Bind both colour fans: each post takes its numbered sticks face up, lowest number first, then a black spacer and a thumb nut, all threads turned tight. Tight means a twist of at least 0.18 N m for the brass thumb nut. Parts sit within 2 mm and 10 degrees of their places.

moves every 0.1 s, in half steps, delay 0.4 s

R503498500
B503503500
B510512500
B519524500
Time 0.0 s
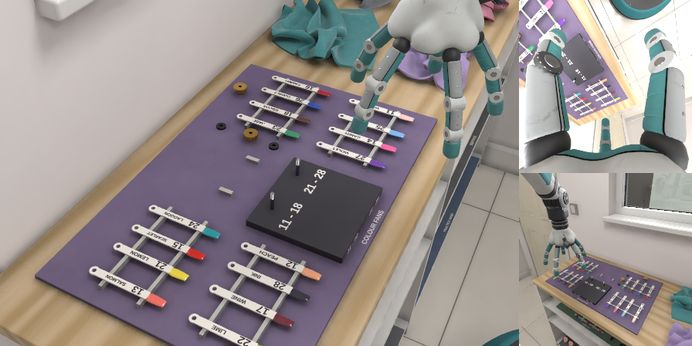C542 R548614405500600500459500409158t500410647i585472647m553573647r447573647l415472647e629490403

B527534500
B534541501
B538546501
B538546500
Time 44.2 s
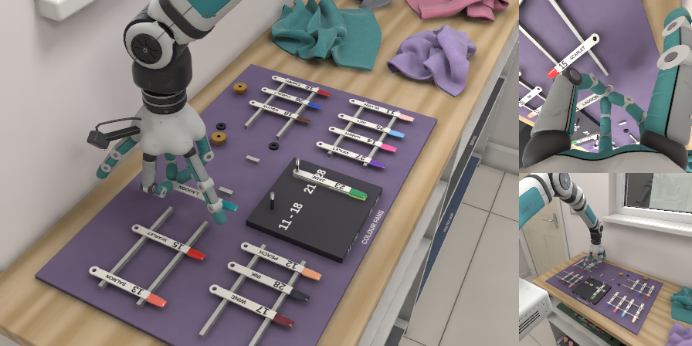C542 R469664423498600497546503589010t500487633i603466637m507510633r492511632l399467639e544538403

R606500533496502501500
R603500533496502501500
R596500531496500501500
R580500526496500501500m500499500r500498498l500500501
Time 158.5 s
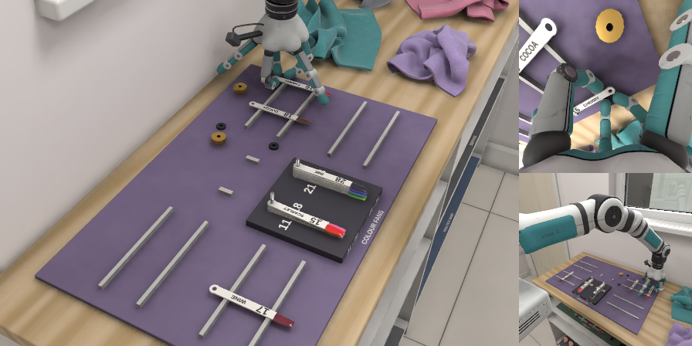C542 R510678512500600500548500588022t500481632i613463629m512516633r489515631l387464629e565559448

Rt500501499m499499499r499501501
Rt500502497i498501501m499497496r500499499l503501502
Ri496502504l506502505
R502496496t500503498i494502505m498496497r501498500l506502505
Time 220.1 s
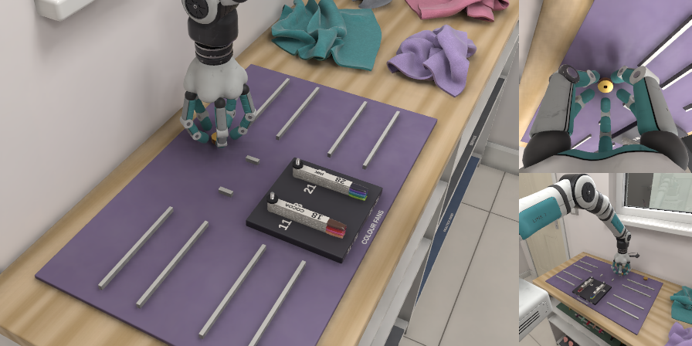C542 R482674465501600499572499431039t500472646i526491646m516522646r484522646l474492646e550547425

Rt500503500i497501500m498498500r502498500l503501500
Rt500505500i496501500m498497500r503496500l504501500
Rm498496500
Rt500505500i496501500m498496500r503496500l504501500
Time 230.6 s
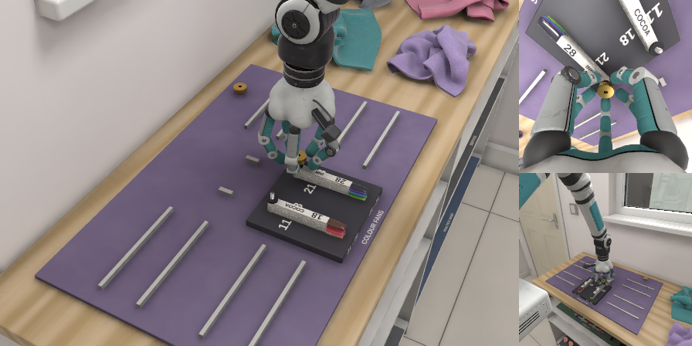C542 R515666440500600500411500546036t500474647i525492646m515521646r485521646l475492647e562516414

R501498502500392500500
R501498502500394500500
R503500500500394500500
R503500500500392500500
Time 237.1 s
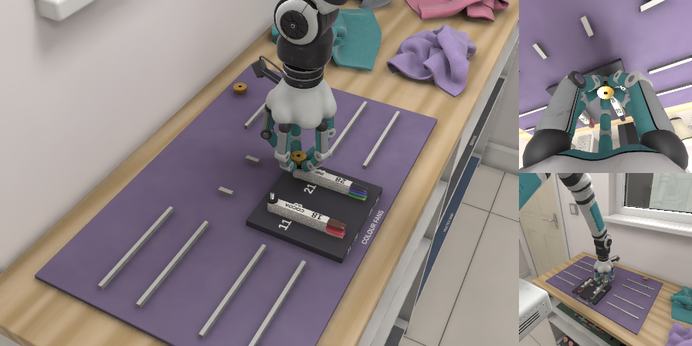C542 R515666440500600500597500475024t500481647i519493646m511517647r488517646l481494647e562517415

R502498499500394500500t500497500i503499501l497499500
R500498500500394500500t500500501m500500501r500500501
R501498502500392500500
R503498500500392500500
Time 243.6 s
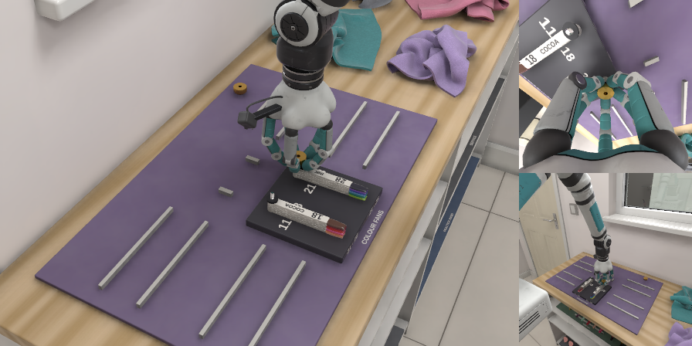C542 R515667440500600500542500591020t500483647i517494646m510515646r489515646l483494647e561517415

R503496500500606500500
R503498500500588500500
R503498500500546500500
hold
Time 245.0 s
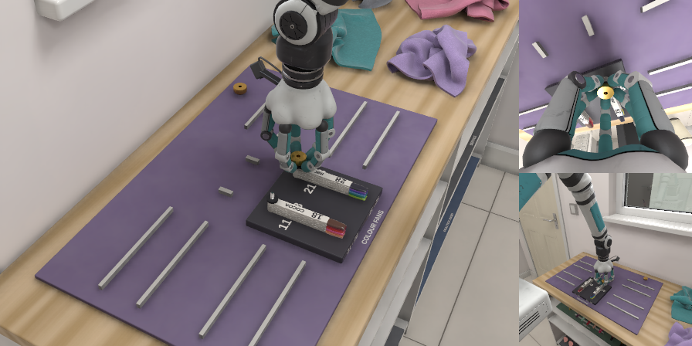C542 R515667440500600499597500477024t500481647i519494647m511517647r488517647l481493647e561517415

R502498499500394500500t500495500m503503501r498503501l495499500
R502498499498394501500r500500501l498500501
R501498502498394501500t500501501
R501498502500394500500
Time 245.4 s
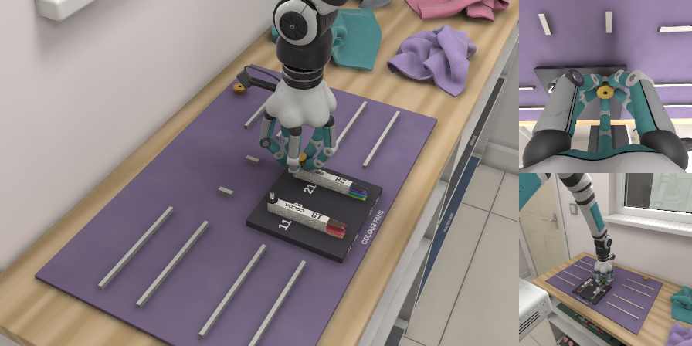C542 R515667440501600500598499520029t500478646i520493646m513519646r486518646l479493646e561517415

R501498502501392502500l501500500
R503498500500392500500
R503498500500394500500m500499500
R501498502500394500500
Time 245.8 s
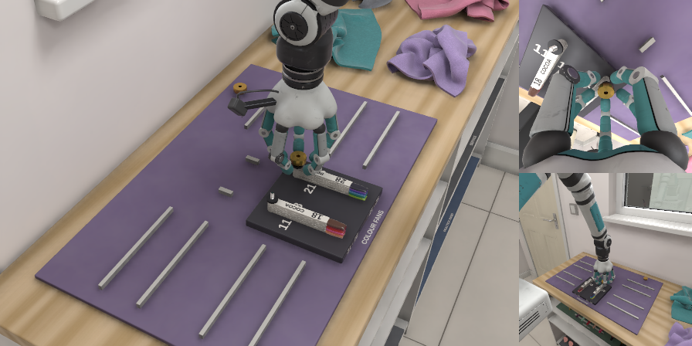C542 R515667440501600500555500583037t500473646i525492646m516522647r485521647l474492647e561517415

R501498502500394500500
R503498500500394500500
R502498499500394500500
R502498499500392500500
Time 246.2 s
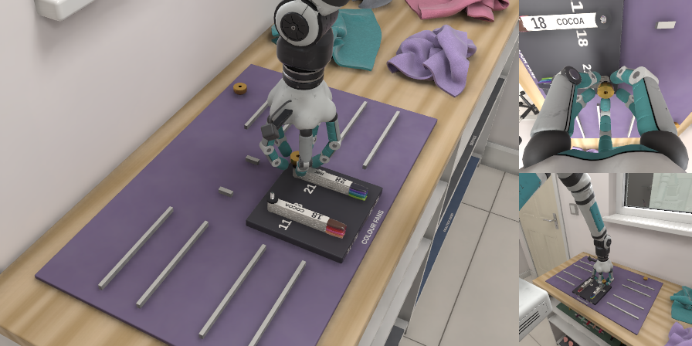C542 R515667440500600501480500598036t500474647i525492646m516522647r485521647l475492647e561517414

R501498502500392500500
R503498500500394500500
R503498500499394498500
R503498500500394500500
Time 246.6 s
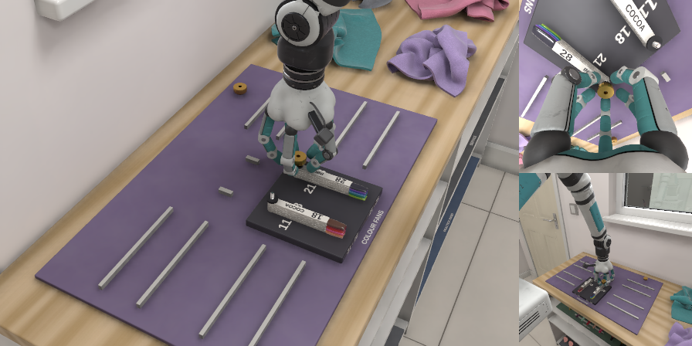C542 R515667440500600501417500556036t500474647i525492646m516521647r485521647l475492647e562517414

R501500502500394500500
R503498500500394500500
R502498499500394500500
R502498499500394500500
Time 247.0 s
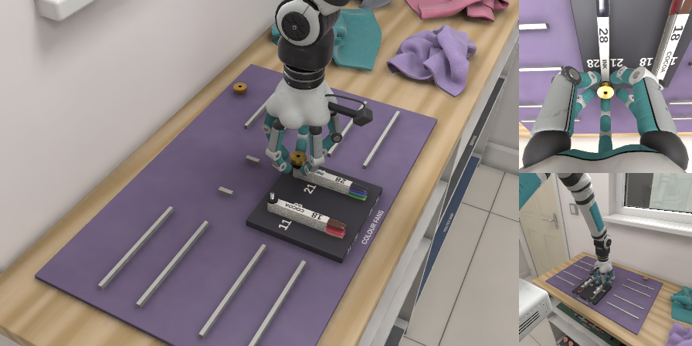C542 R515667440500600500402500480036t500474647i525492646m516521647r485521647l475492647e562517415

R501498502500392500500
R501498502500392500500
R503500500500394500500
R502500499500394500500
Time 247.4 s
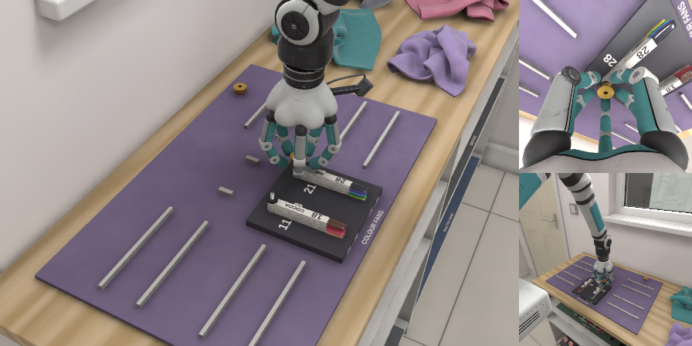C542 R515667440500600500444500417036t500474647i525492646m516521647r485521647l475492647e562517415

R503498500500394500500
R503498500498412501500
R503498500498454501500
hold
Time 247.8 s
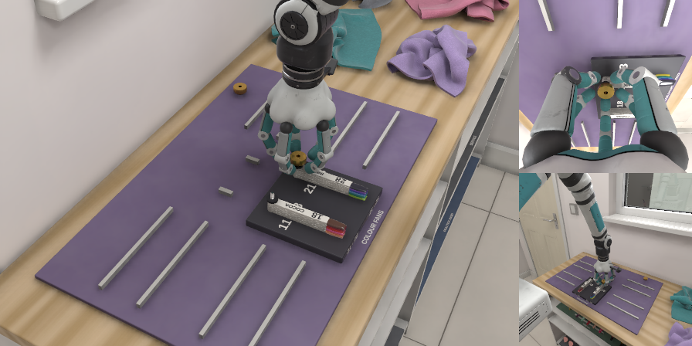C542 R515667440500600500520500402036t500474647i525492646m516521647r485521647l475492647e562517415

hold
R503498500500500500500t500502500m499499500r501498500l502501500
Rt500505500i496501501m496496500r503495500l505502500
Rt500506500r503495500l505502500
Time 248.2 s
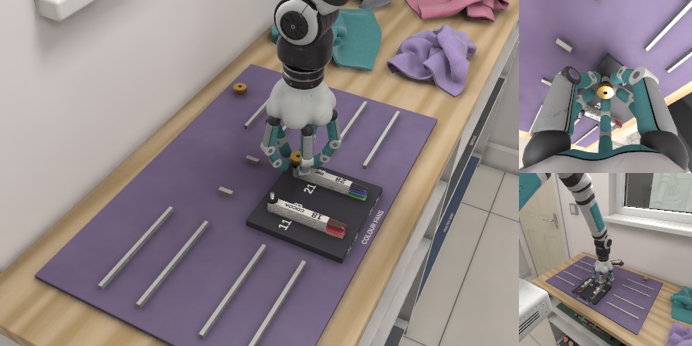C542 R515667440500600499571499430036t500474647i525492646m516521647r485521647l475492647e562517415

Rt500506500m496495500r504495500l506502500
Rt500506500i494502500m497495500r504495500l506502500
R500498500500502500500t500501499i494502499m497495499r503497499l506502499
R503498500500516500500t500500499i494502499m499499499r501499499l501500499
R503500500500534500500t500505498i495502498m496495497r504494497l506502497
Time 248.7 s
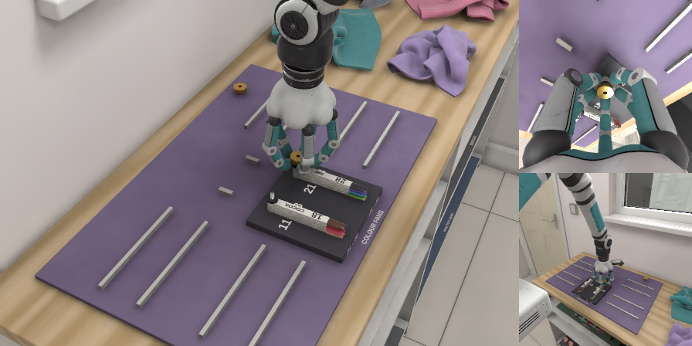C542 R515667440500600499571499430028t500478647i523492647m513518647r487517647l479493647e562517415

R501500502501564502500t500512495i488505493m491489493r509487492l514504492
R501498502500592500500t500515493i484506490m489485490r511483489l519506489
R503498500500604500500t500514493i483506490m488484489r511482488l520505489
R503498500500608500500t500515492i481506489m487483488r512480487l521506488
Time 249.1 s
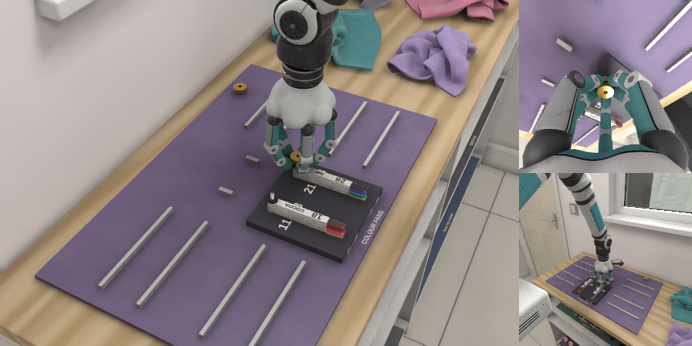C542 R515667440500600499568499427023t500480647i519493648m512515648r489516648l481494648e562517415

R503498500500608500500t500517491i480507487m486481486r513478485l523506486
R503498500500608500500t500517490i479507486m485481485l523507485
R503498500500606500500
R503498500500606500500
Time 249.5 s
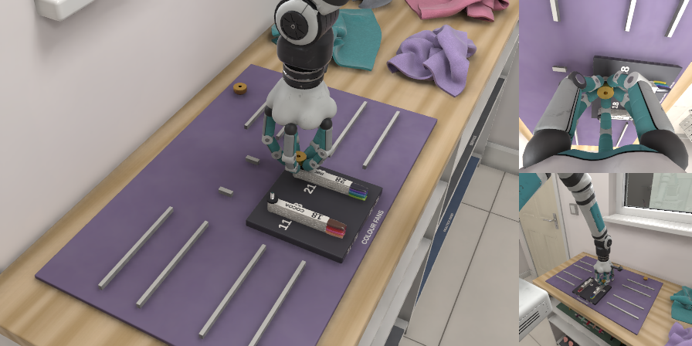C542 R515667440500600499515500401020t500482647i518494647m511515647r490516647l483495647e562517415

R501498502500606500500
R501498502500608500500
R501498502500608500500
R503498500500608500500
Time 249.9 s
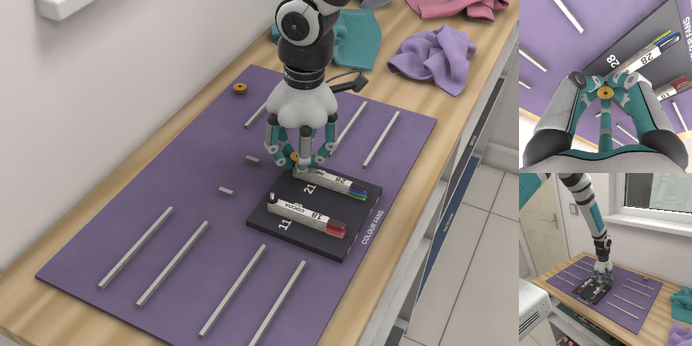C542 R515667440500600500441500420020t500482647i517495646m511515647r490515647l483495647e562517415

R503498500500606500500
R501498502500606500500
R501498502500608500500
R503498500500608500500i478506487r512477485l523508486
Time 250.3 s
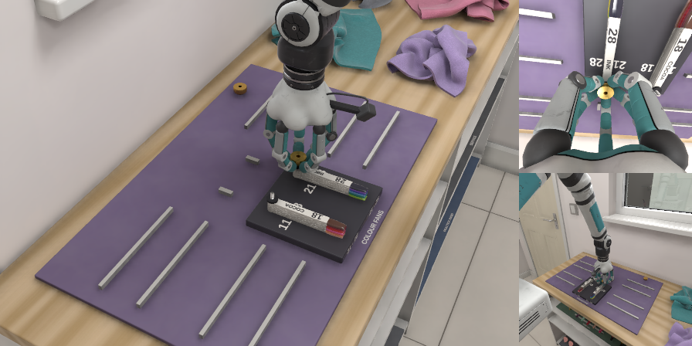C542 R515667440500600500401500485020t500482647i518495646m511515647r490515647l483495647e562517415

R503498500498606501500
R503498500498606501500
R503498500500608500500
R503498500500608500500
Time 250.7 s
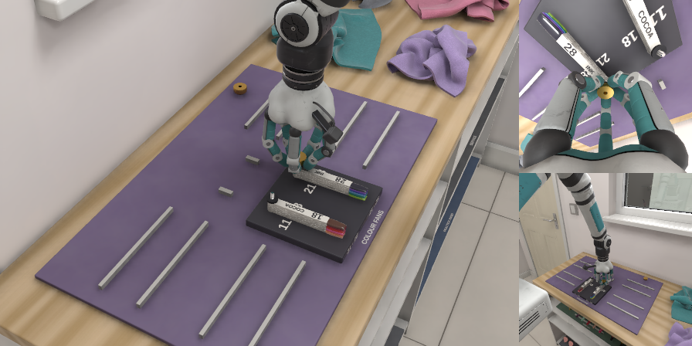C542 R515667440500600501420500560020t500482647i518495646m511514647r490515647l483494647e561517415

R503498500500606500500
R503498500500606500500
R503498500500608500500
R503498500501608502500
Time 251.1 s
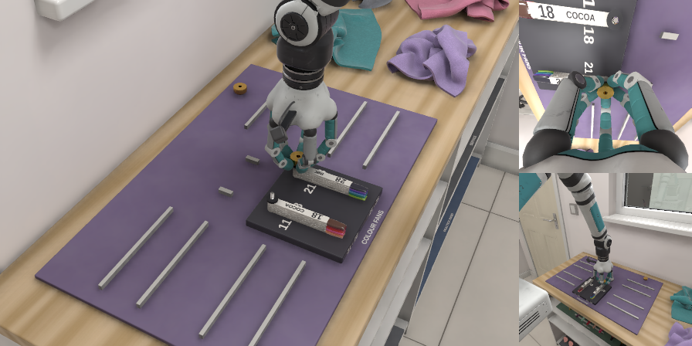C542 R515667440500600500486500599020t500482647i518494646m511514647r490515647l483495647e561517415

R503498500500606500500
R503498500500606500500
R501498502500608500500
R503498500500608500500
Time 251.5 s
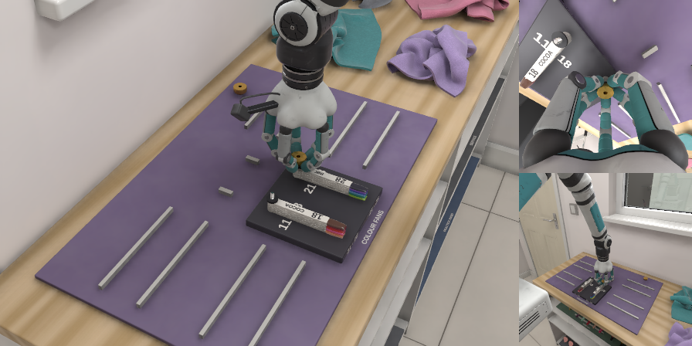C542 R515667440500600500568500574020t500482647i517494646m510514647r490515647l483494647e561517415

R503498500500588500500
R503498500500546500500
hold
Rt500513493i484504491m489486491r508482489l517508490
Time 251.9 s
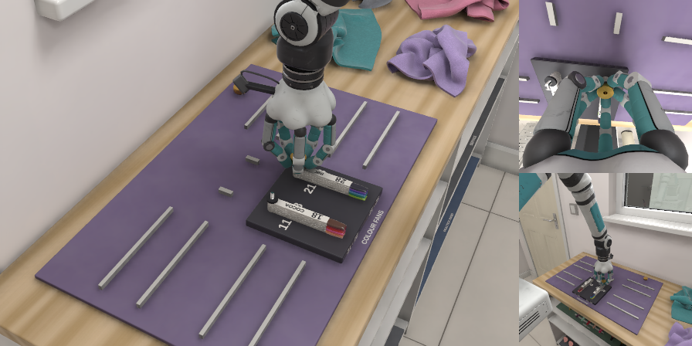C542 R515667440500600500599500514020t500482647i517494646m510514646r490515647l483494647e561517415

Rm489487491
Rt500507497i491502496m494493496r505490495l510504495
Rt500501500i499501500m499499500r501499500l501500500
Rt500499500i500501500m500500499r500501500l500499500
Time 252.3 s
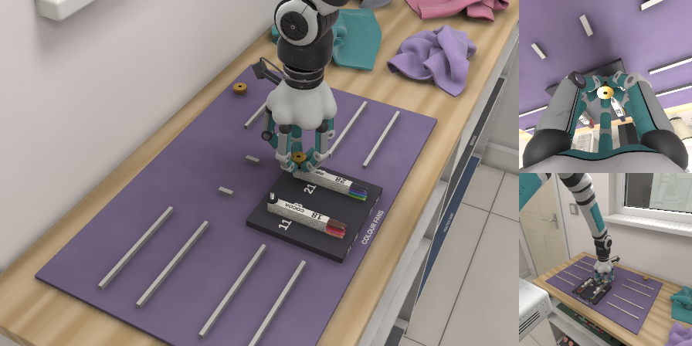C542 R515667440500600499597500474020t500482647i517494646m510514646r490515647l483494647e562517415

Ri500500499m500500499l500500499
R500500500502494499500t500500499i500500499m500500499r500500499l500500499
R500498500500478500500t500500499i501500499m501501499r499500499l499500499
R503498500500454500500t500496499i504499499m503503499r497503499l496499499
R503498500501424502500t500493500i507498500m505506500r495506499l493498500
R502498499500402500500t500495500i506498500m504505500l495499500
R501498502500394500500i503499500m502503500r498503500
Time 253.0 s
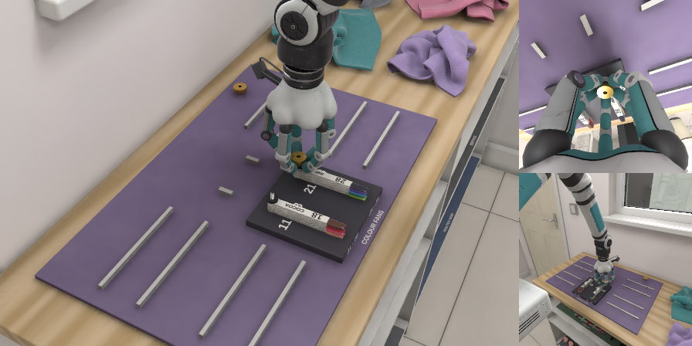C542 R515667440501600500598499478024t500480647i519494647m512516647r489517648l481494647e561517415

R501498502500392500500
R503498500498392501500
R503498500498394501500
R503498500500394500500
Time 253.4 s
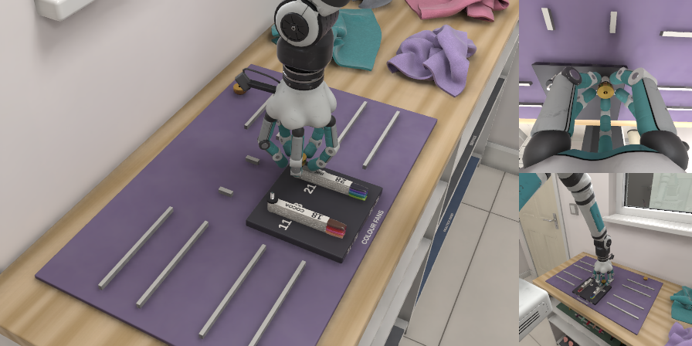C542 R515667440501600500596499526035t500474647i525492646m515521646r485521647l476492647e561517415

R501498502500392500500
R500498500500392500500
R503500500500394500500
R503500500500394500500
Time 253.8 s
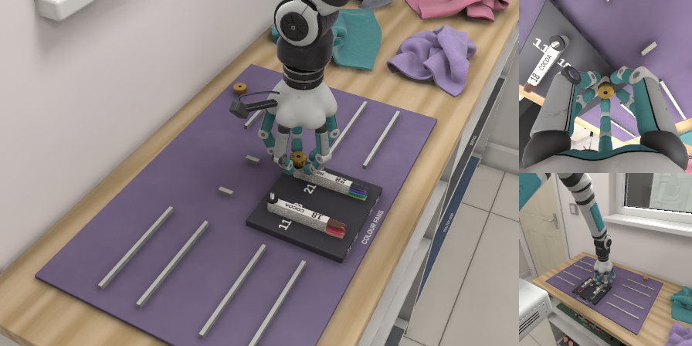C542 R515667440500600500549500587037t500474647i525492646m516521646r484522647l475492647e561517415

R503498500500392500500
R501498502500392500500
R503498500500394500500
R503498500500394500500
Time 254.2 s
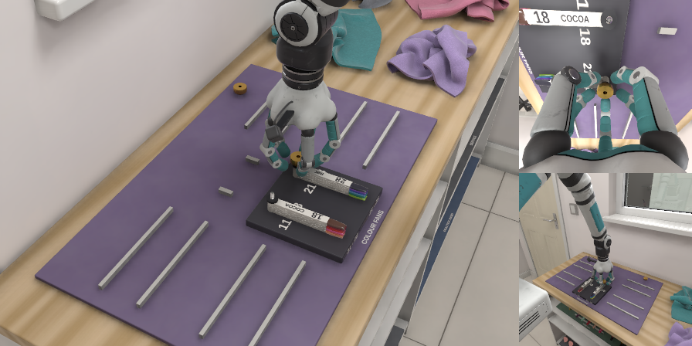C542 R515667440500600500473500596037t500474647i525492646m516521646r484522647l475492647e561517415

R502498499500392500500
R500498500500392500500
R501498502500394500500
R503498500500394500500
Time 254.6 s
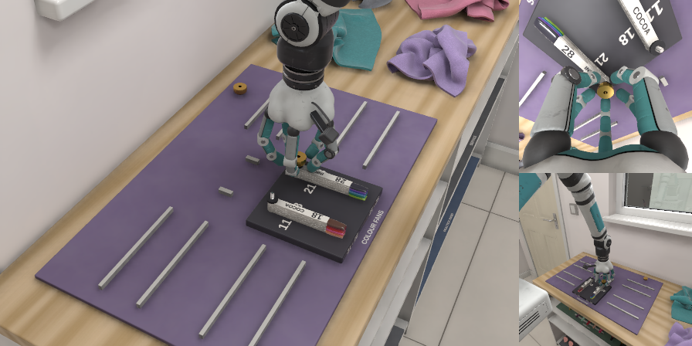C542 R515667440500600500413500549037t500474647i525492646m516521646r484522647l475492647e561517415

R503498500500392500500
R502498499500392500500
R503498500500394500500
R503498500500394500500
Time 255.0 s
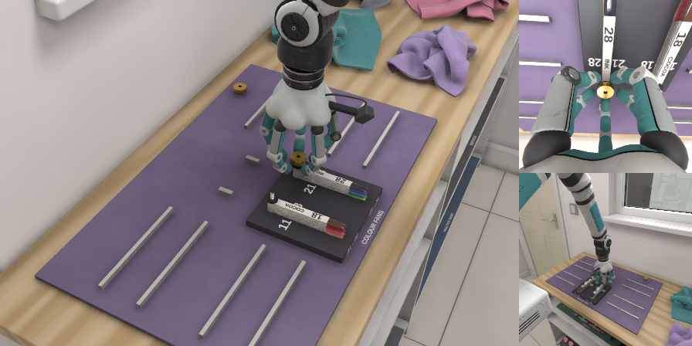C542 R515667440500600500404500472037t500474647i525492646m516521646r484522647l475492647e562517415

R503498500500392500500
R500498500500406500500
R500500500500446500500
R503500500500482500500
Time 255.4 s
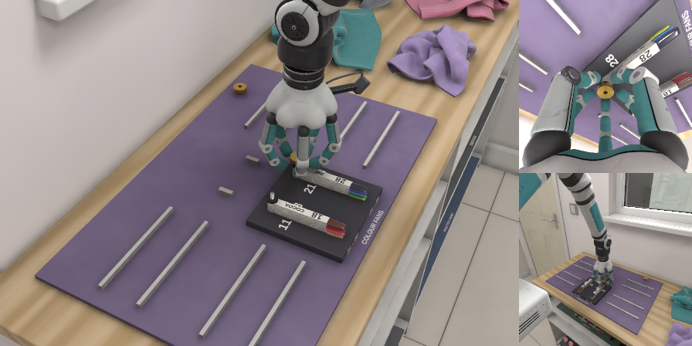C542 R515667440500600500452500412037t500474647i525492646m516521646r484522647l475492647e562517415

R503498500
hold
Rt500503500i499500501m499499501r502498500l503501500
Rt500505500i496501501m498497501r503496500l506501500
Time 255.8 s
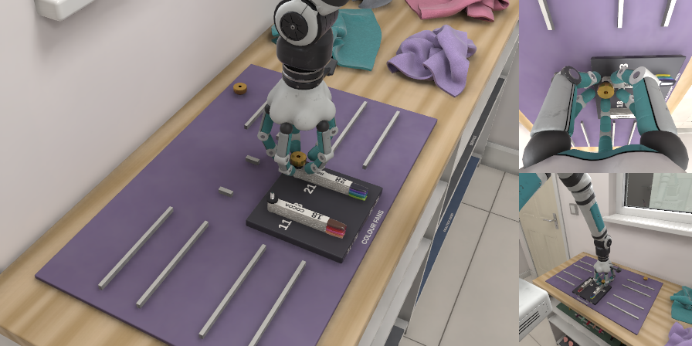C542 R515667440500600500512500401037t500474647i525492646m516521646r484522647l475492647e561517415

Rt500505500i496501500m497497500r503496500
Rt500505500i494502500m497495500r503496500l506502500
Rt500505500i494502500m497495500r503495500l506502500
Rt500505500i495502500m497496500r503495500l506502500
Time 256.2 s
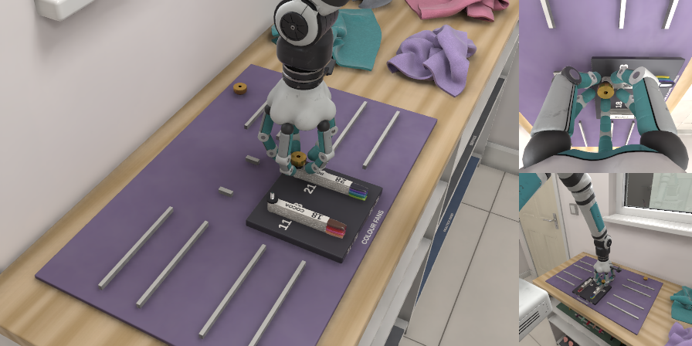C542 R515667440500600500514500401035t500475647i525492647m516521647r485521647l476492647e561517415

R503498500500504500500t500500499i494502499m496495499r503495499l501501499
R503500500500518500500t500505497i492502496m495494496r504494496l508503495
R503500500500540500500t500512494i485505491m490487491r509487491l516505490
R503500500500572500500t500516491i480507487m487483487r513483487l523507486
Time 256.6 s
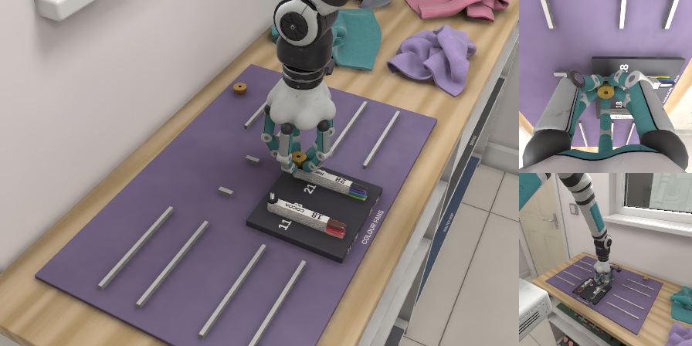C542 R515667440500600500513500401024t500481648i519494648m512516647r488516647l482494648e561517415

R503498500500596500500t500512494i485506491m490488491r510487491l518505490
R503498500500606500500t500513493i483506490m489486490r511486490l519505489
R502498499500606500500t500514492i481506488m487485488r512484488l521505487
R502498499501608502500t500516491i479507486m486483486r513482486l523505485
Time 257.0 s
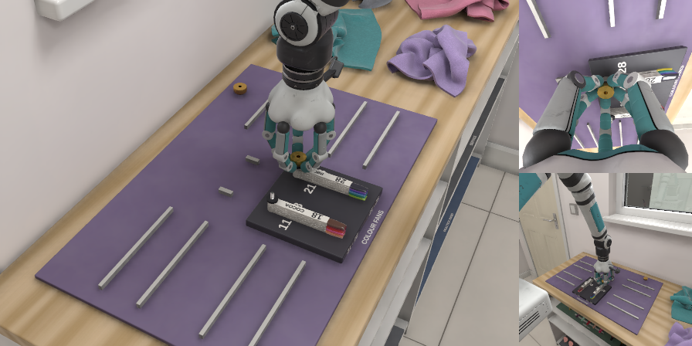C542 R515667440500600500492500400021t500482647i517494647m512515647r489515647l483495647e561517415

R502498499501608502500
R502498499500608500500m486483487
R501498502500608500500
R501496502500608500500
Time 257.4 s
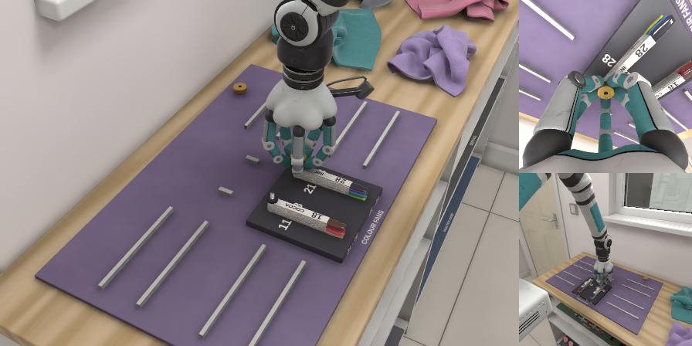C542 R515667440500600500425500433020t500482646i517494647m512515646r489515646l483495647e561517415

R502496499498608501500
R502498499498608501500
R501498502500608500500
R500496500500608500500
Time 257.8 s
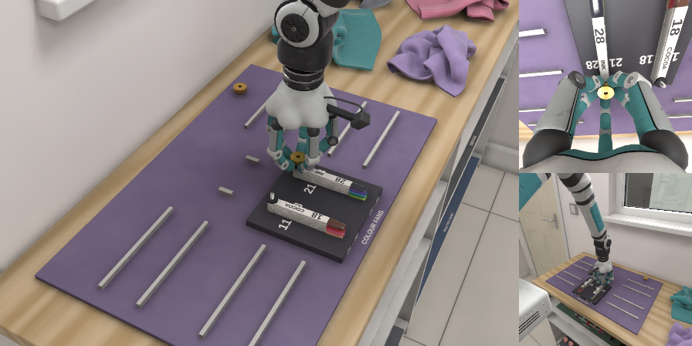C542 R515667440500600501400500507020t500482646i517494646m512514646r489514646l483495646e561517415

R500496500501608502500
R501498502501608502500m485484487l523504486
R501496502500594500500t500513493i483507490m486488490r510485490l520502489
R501496502500554500500i484508491m486489491r508485491l519501490
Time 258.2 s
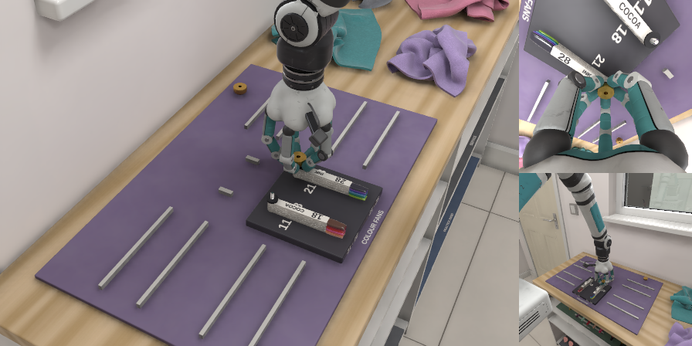C542 R515667440501600500435500576020t500482646i517494646m512514646r489515646l483495646e561517415

R501498502500518500500t500512494i486508492m487491492r507486492l518500491
Rt500513493i484508490m486490490r508485490l520500489
Rt500515492i482509488m484488489r510483488l523501487
R503498500501510502500t500517490i480510486m483486487r511481486l525502485
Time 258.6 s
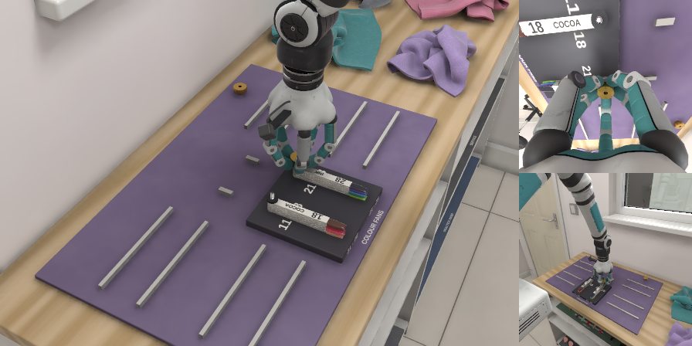C542 R515667440501600500500500600020t500482646i517493646m513514646r490515646l483496647e561517415

R503496500501540502500
R501496502500568500500i480510487r511481487
R501498502500580500500t500516491l525502485
R503498500500572500500
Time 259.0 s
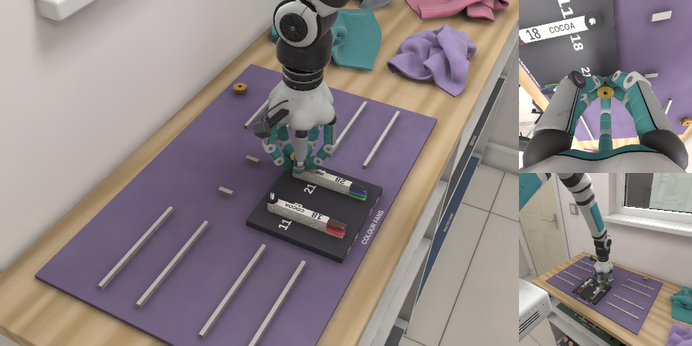C542 R515667440500600500505500600020t500482646i517493646m512514646r490515646l483495647e561517415

R503496500500544500500
Rm482486487l525500485
hold
hold
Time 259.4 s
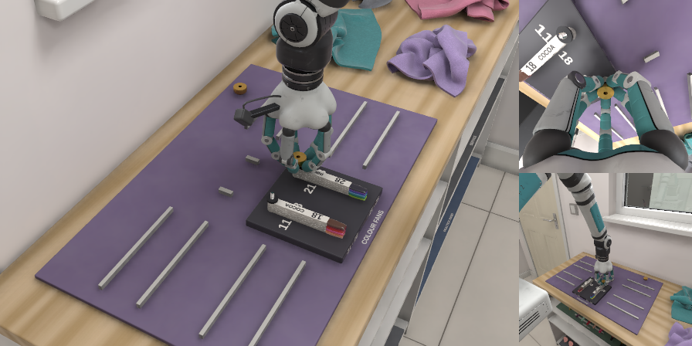C542 R515667440501600500553500585020t500482646i517493646m512514646r490515646l483495647e561517415

hold
hold
Ri481511487m482487487r510480487l525499485
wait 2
R503496500501530502500
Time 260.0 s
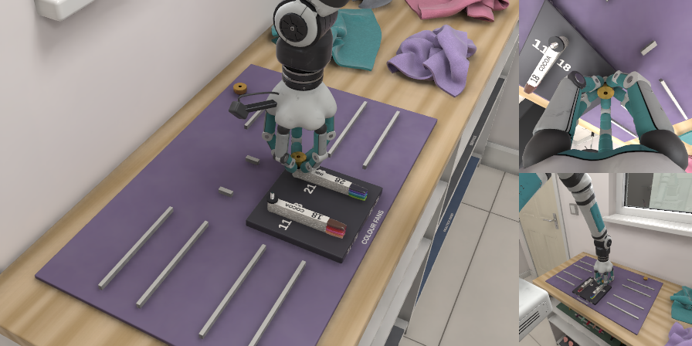C542 R515667440501600500558500581020t500482646i517493646m512514646r490515646l483495647e561517415

R503496500501560502500
R503496500500572500500
R501496502500568500500i481513487m481487487r508480487l526498485
R501496502500544500500
Ri482516487m484486488r505477487l524503486
Rm484485488l522507486
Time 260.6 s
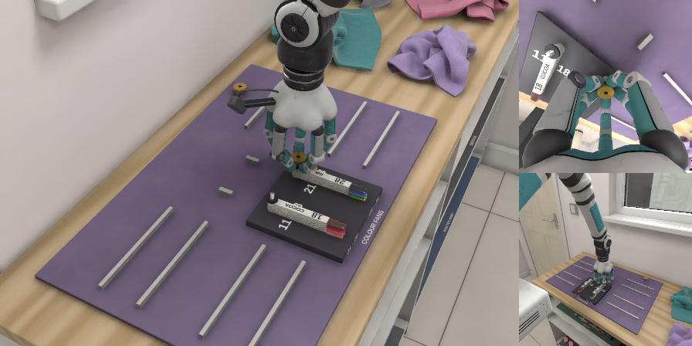C542 R515667440500600500573500568020t500482646i517493646m512514646r490515646l483495647e561517415

Ri483517487m485485488r504476487l522508486
Rt500512493i485509490m488488491r507484490l517506490
Rt500504498i495504497m496496497r501493497l506502497
Rt500499500i500499500m500500499r500500499l500499500
